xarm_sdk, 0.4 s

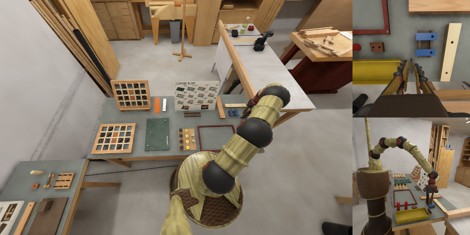R 475 -595 934, 0 0 -100, 99 -15 0, 17. Base. Camera 43 168 1892, 48 -10 -87, -22 -98 0
arm.set_servo_cartesian([474.6, -595.3, 933.6, 179.9, 0.2, 81.3])
arm.set_gripper_position(111)
base.move(0.0, 0.0, 0.0)

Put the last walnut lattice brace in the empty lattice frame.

arm.set_servo_cartesian([474.8, -592.5, 933.0, 179.9, 0.2, 81.3])
base.move(-0.1, -0.1, 0.0)
